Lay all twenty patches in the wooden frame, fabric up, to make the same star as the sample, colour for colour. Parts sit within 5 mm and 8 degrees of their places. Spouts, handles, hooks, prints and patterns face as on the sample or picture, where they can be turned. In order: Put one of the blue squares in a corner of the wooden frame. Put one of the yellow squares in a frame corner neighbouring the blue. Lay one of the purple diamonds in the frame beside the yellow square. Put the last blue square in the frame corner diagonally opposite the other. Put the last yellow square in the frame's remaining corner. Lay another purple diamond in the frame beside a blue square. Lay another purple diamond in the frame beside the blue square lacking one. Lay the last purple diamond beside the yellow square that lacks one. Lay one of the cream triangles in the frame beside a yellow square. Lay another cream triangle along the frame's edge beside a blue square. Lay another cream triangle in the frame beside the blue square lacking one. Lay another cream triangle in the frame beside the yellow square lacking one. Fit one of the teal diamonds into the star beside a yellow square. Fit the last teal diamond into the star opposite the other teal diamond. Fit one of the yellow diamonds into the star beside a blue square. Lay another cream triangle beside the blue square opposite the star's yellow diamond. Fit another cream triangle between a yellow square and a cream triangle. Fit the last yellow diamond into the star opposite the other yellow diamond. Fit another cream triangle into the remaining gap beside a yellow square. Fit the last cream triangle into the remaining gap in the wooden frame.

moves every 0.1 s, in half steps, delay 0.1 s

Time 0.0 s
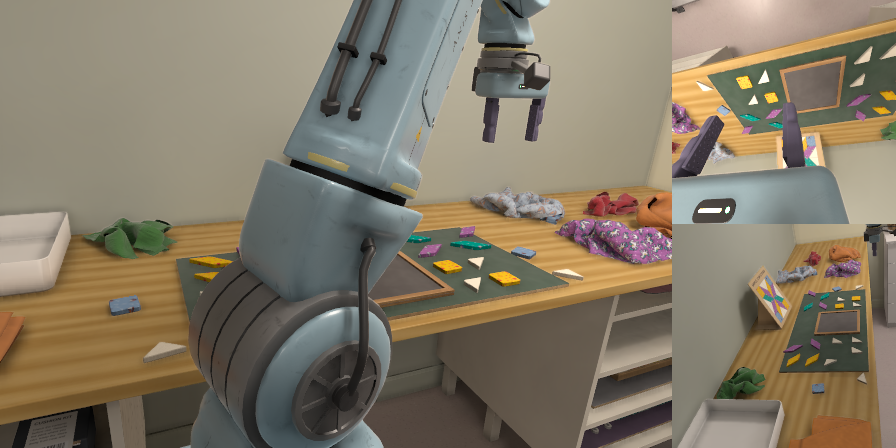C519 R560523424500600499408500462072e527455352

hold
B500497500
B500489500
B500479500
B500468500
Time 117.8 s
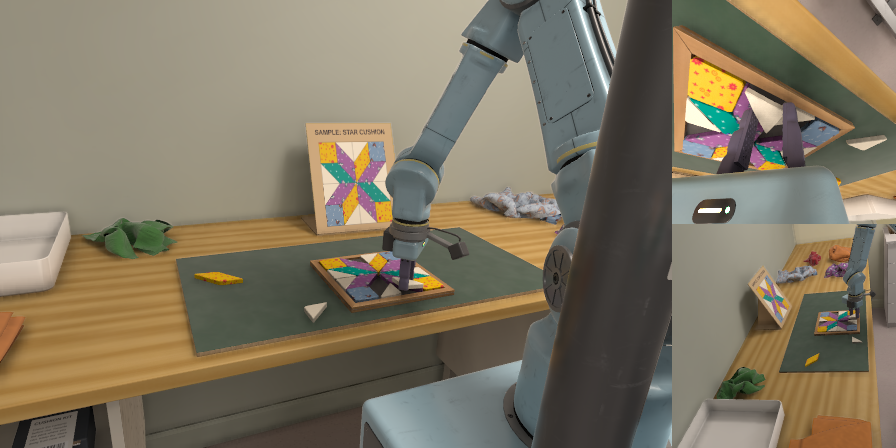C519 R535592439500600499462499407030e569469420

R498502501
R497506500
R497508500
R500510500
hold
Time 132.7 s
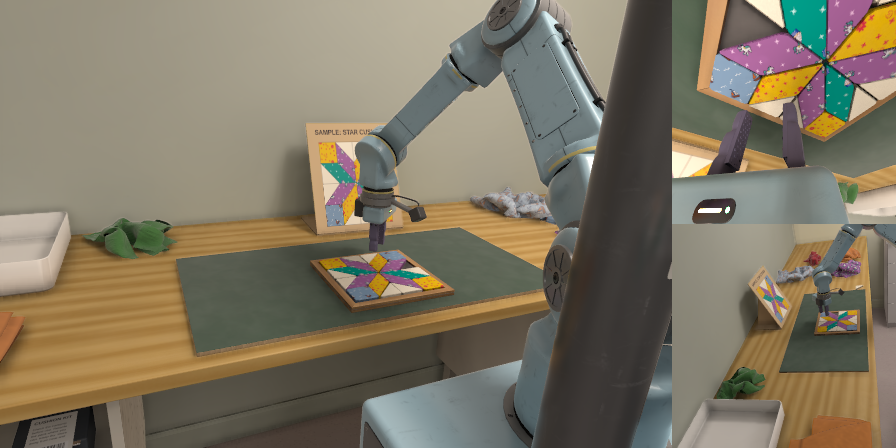C519 R527588474500600499461500408037e570482433

R627500499e586486477
R629500497500502500500e587490476
R629500497
R629500497
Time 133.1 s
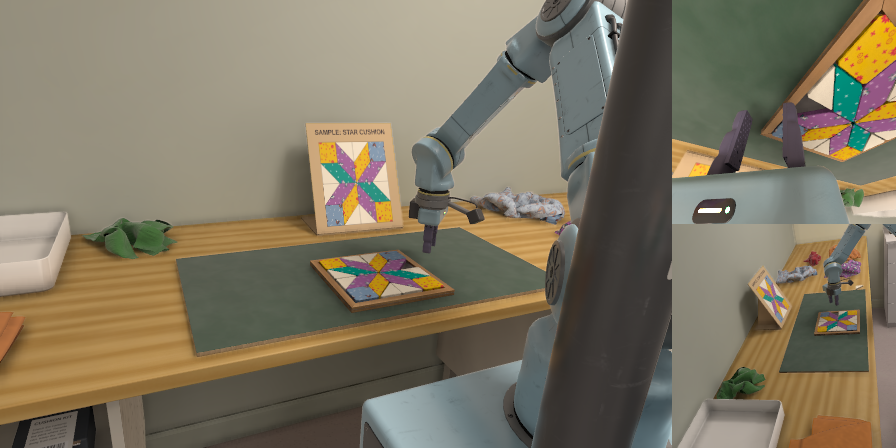C519 R555588474500600499460500408037e589479428

R630502499
R630500499
R629500497
R627500499
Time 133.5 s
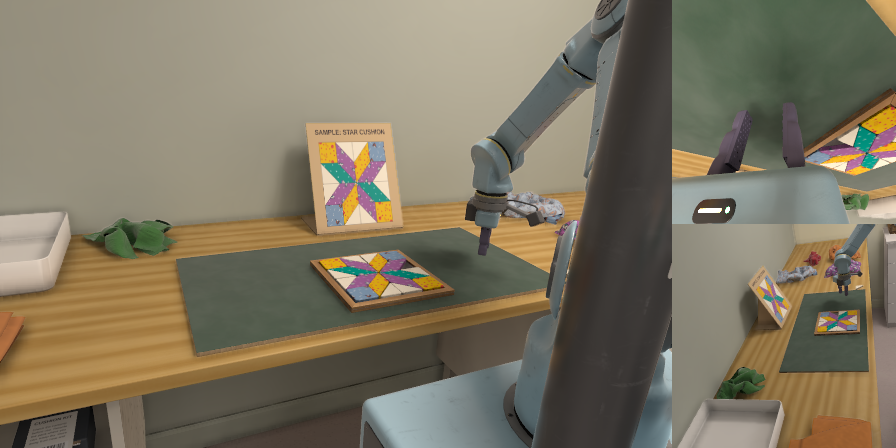C519 R584588473500600499460499408037e605478422

R628502500e571516468
R624504498500502500500e570522469
R614508498
R594516498
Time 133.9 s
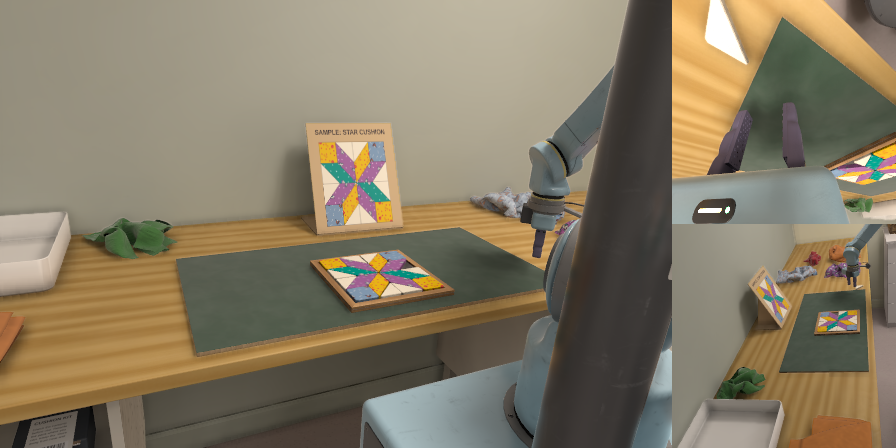C519 R612588473500600499460499408037e621481415

R567522499
R533522500
R510520500
R500516500
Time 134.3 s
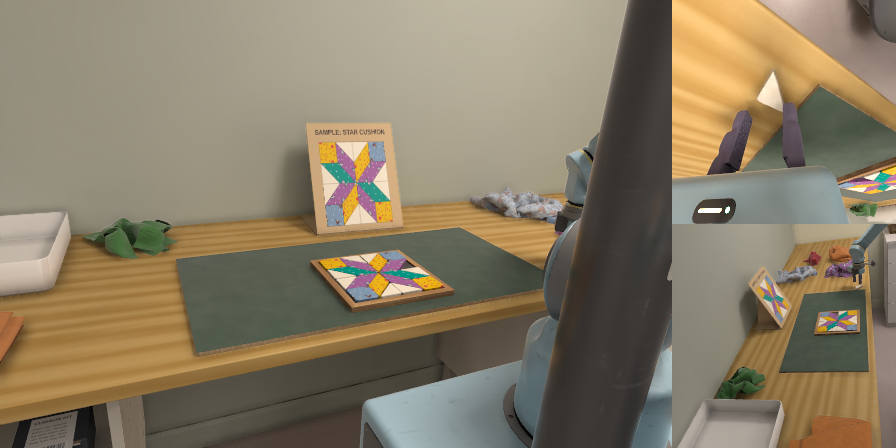C519 R627592473500600499459499409037e629486413

R500510500
hold
hold
hold
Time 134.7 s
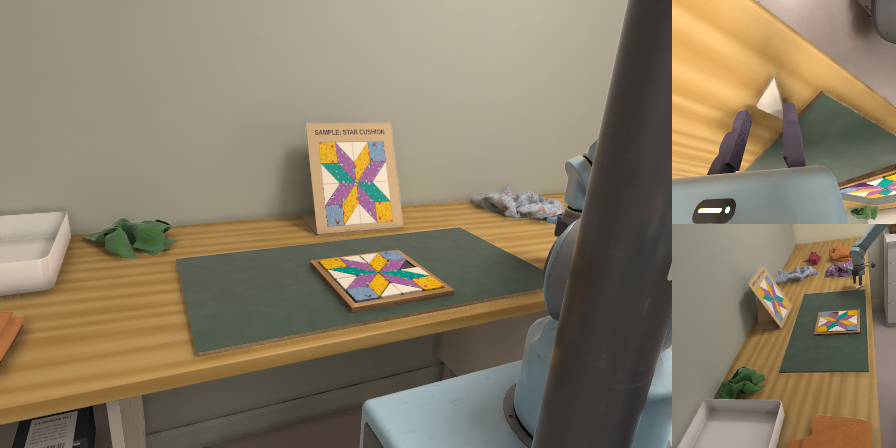C519 R627595473500600499460499409037e629488414

R500506500
R501512502
R500518503
R498518501
R500512500
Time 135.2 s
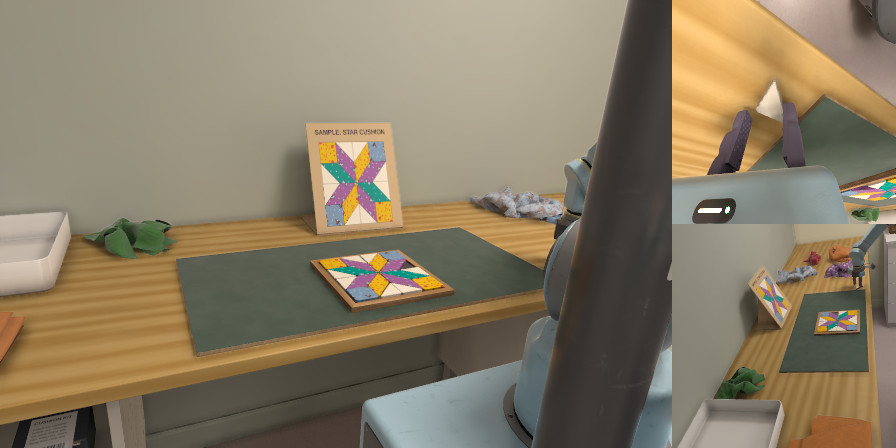C519 R627597473500600499459499409037e629489415

R500506500500500500492
hold
hold
hold
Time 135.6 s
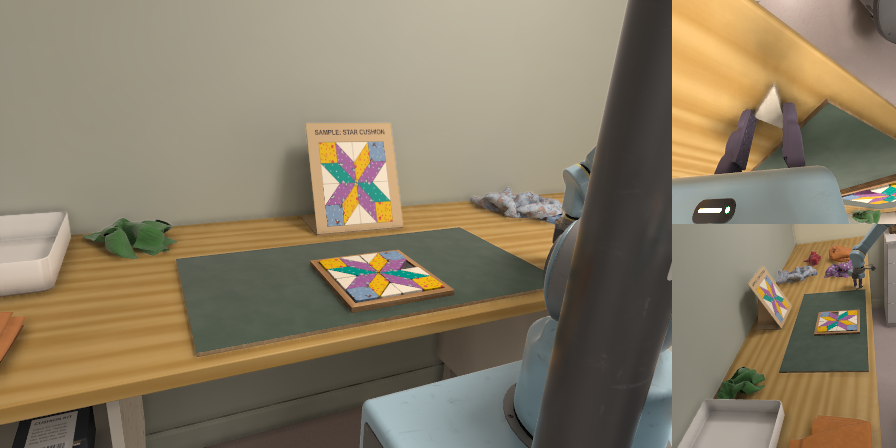C519 R627599473500600499459499409030e629490416

R500498500500500500497
R500488500
R500478500500500500496
R497466500500502500509
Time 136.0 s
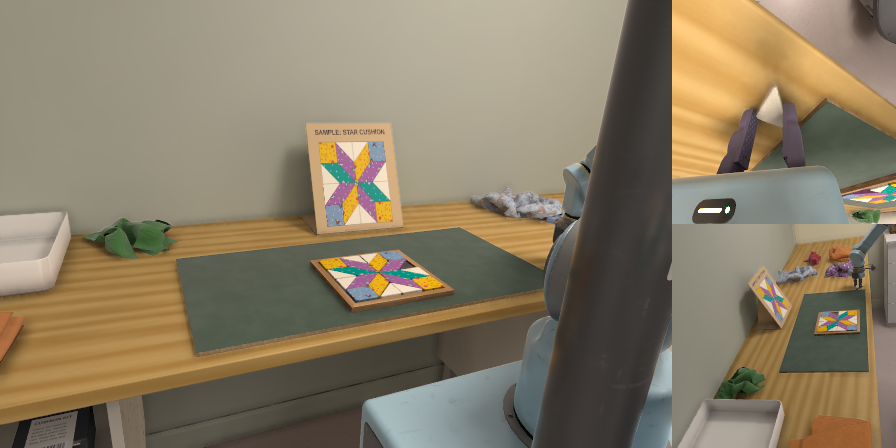C519 R627598473500600499459499409029e629489416

R490458500500506500500
R467458500500516500500
R442468499500528500500
R417482500500540500500e451470512
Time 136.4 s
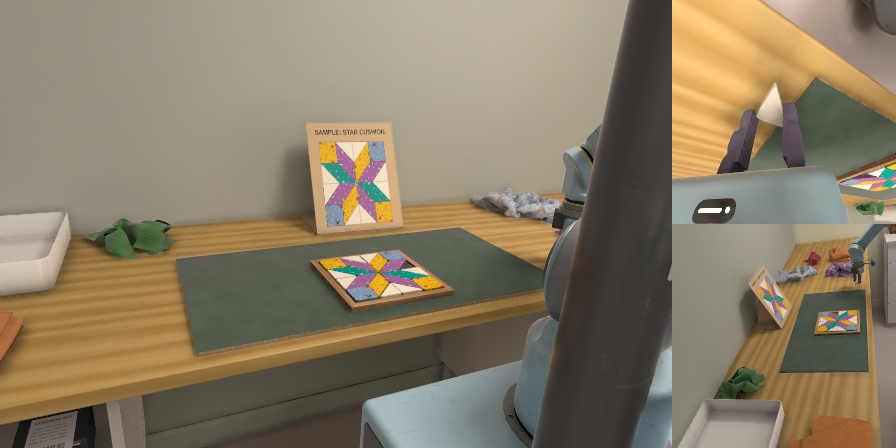C519 R624589473500600499454499411030e626484413

R399492499500550500500e439474522
R387500501500556500500e428476527
R386500499500558500500
R389500499500558500500
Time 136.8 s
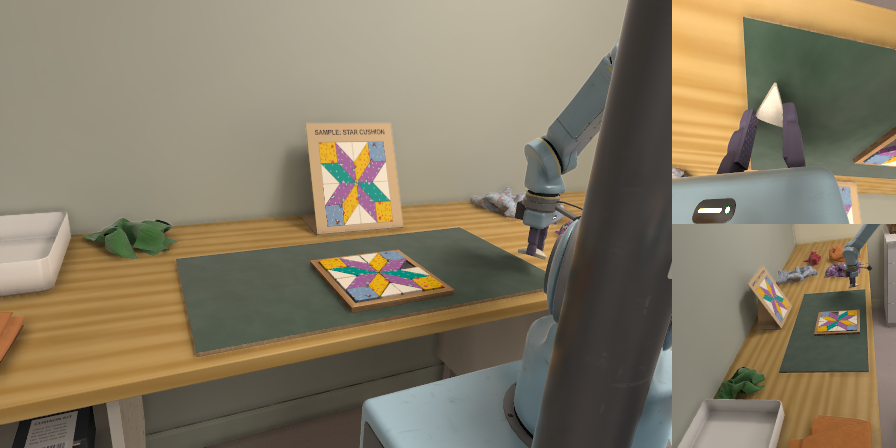C519 R603587473500600500425500433030e612477417

R386500499500558500500
R384500500498556501500
R386500499498558501500
R389500499500558500500
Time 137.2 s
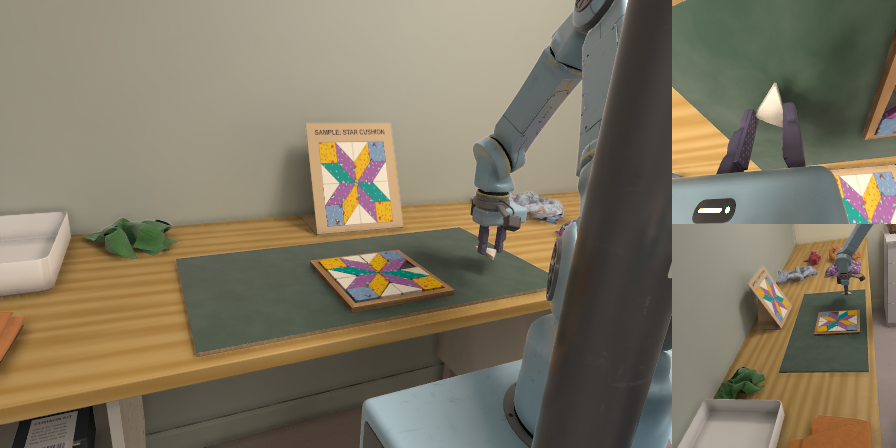C519 R578587473500600499404500472030e593474423

R386500499500556500500
R389502499500554500500
R399508499500552500500e424508510
R419512499500542500500
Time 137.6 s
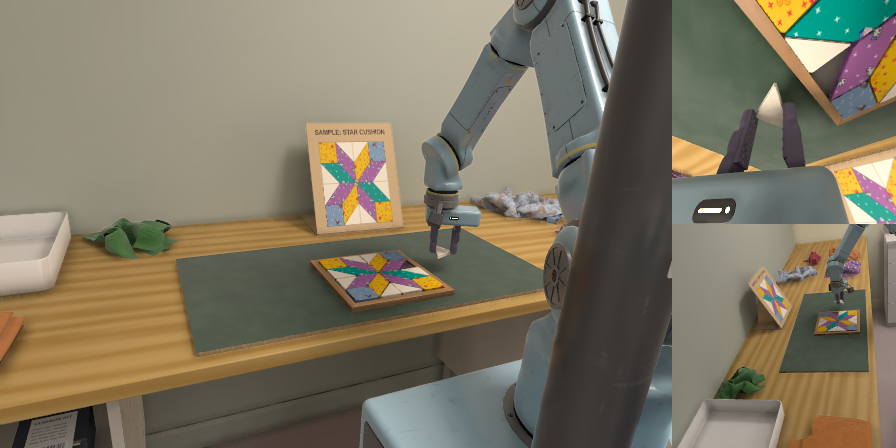C519 R553587472500600500401500514030e573473425

R444516500500528500500
R470516500500516500500
R490516500
R498510501
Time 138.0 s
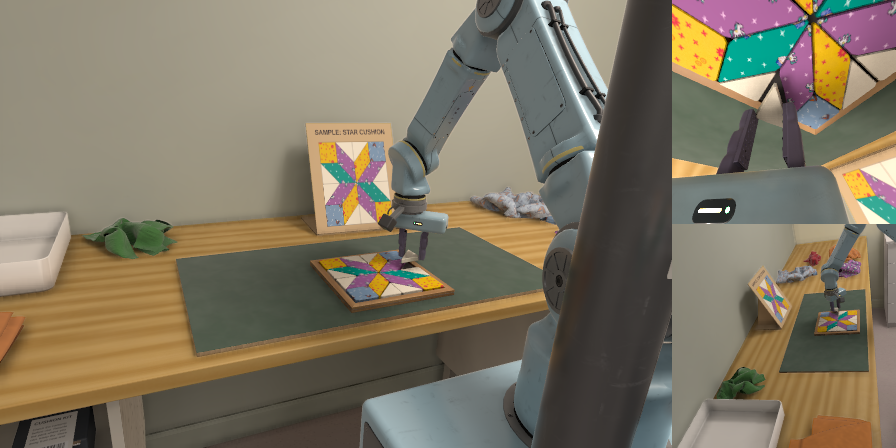C519 R540590472501600500407501537030e563476427

R500506500
hold
hold
hold
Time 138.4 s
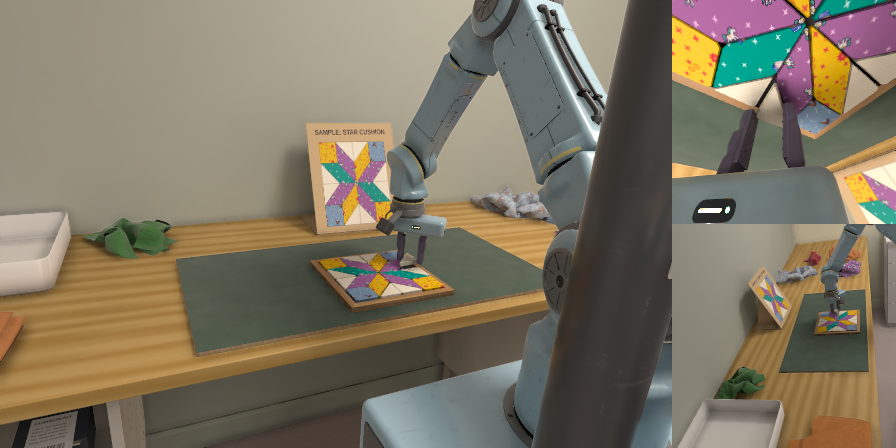C519 R539592472501600500407501538030e562477428

R502502499500502500500
R503506500500504500500
R503510500
R500510500
R499506498
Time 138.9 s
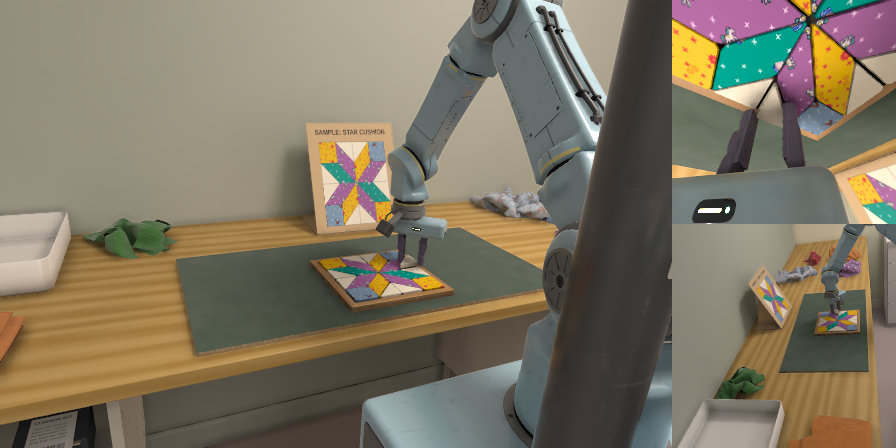C519 R540593472501600500408501539030e562477428

R500504500500500500504
hold
R500498500
R500490500
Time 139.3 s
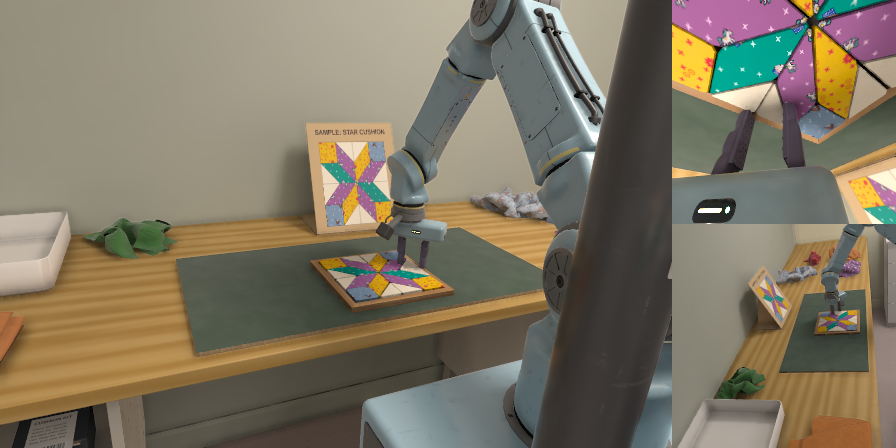C519 R540594472501600500408501539034e562478429

R499480498500500500538
R501462494
R506442488
R516424468
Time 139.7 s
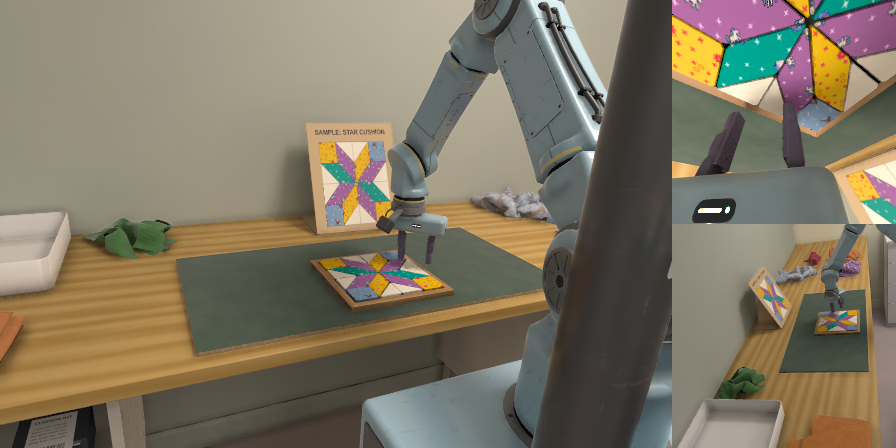C519 R540590472501600500408501539052e562475426

R522414446
R528410428
R535414421
R533426422
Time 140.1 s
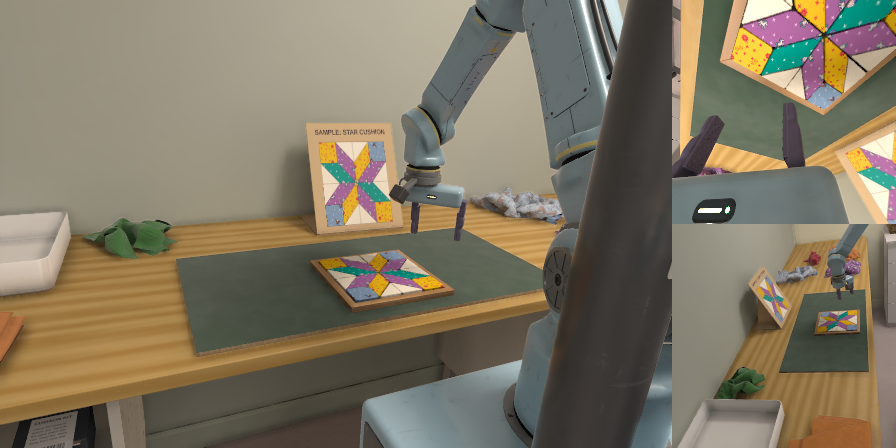C519 R544571461500600500408500539072e567461410

R527442434
R518462454
R511478472
R506492488
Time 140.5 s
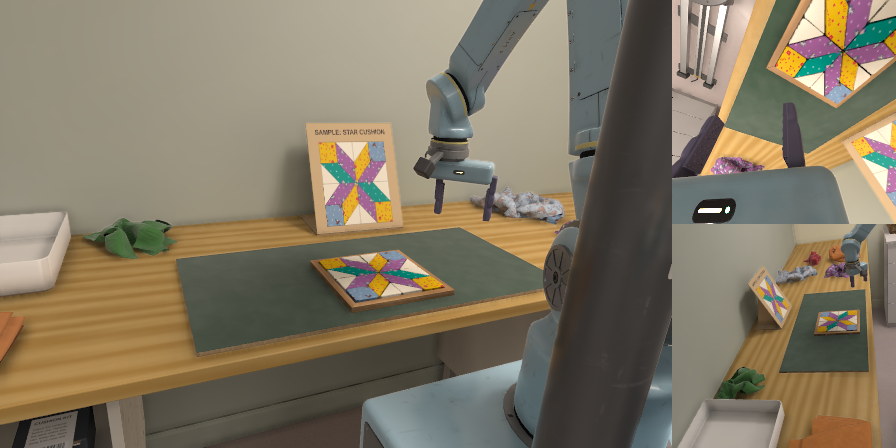C519 R550558447500600500408500539072e570451391

hold
hold
R498500501
hold
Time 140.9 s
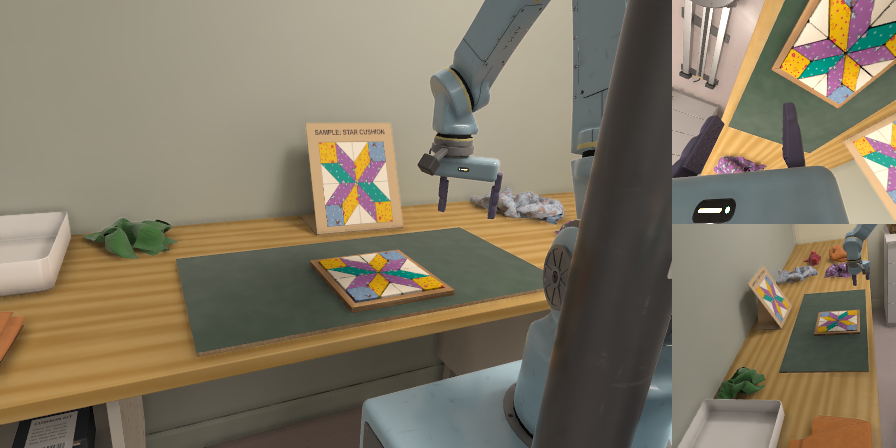C519 R551557445500600500408500539072e571450389

hold
hold
hold
hold
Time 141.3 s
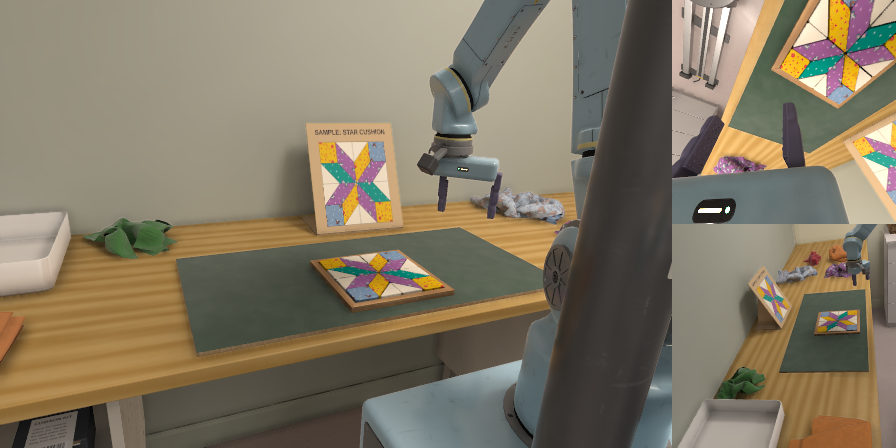C519 R551557445500600500408500539072e571450389

hold
hold
hold
hold
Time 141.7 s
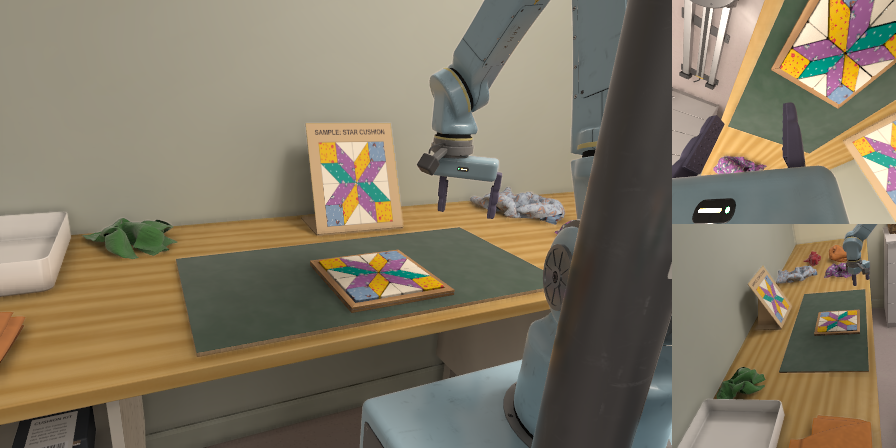C519 R551557445500600500408500539072e571450389

done
